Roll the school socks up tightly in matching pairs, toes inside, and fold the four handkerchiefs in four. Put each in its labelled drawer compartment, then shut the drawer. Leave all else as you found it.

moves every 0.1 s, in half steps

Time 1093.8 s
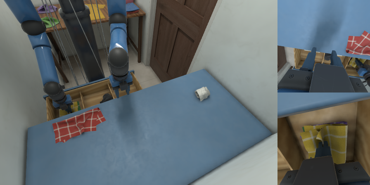C553 R393698360501600500409500460003e371588418 L483641352499600500408500460044e475586432

hold
hold
R500500500500500500510
hold
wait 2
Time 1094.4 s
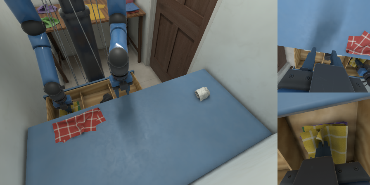C553 R393698360501600500409500459003e371588418 L483641352499600500408500460044e475586432

hold
R500498500
R502496501500500500506
R505498504
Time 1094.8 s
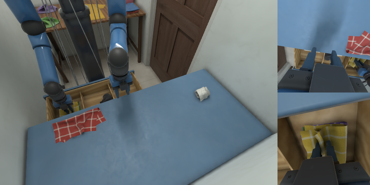C553 R393698360501600500409500460019e371588418 L483641352499600500408500460044e475586432

R508502506502500501506
R509502504
R507502503500500500506
R505502502
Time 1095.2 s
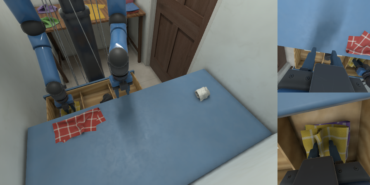C553 R395698361500600500409500460031e371588418 L483641352499600500408500460044e475586432

R505502502500500500506
R506500501
R505500502500500500507
R507500503
